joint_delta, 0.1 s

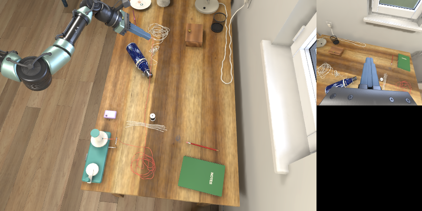R joints -26 76 -89 96 29 -75 -107, 287 576 1225, 45 61 -65, 80 -60 0, 0. Torso joints 831. Camera 839 192 1954, -35 27 -90, 63 78 -1

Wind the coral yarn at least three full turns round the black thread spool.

R472508517369527588437500
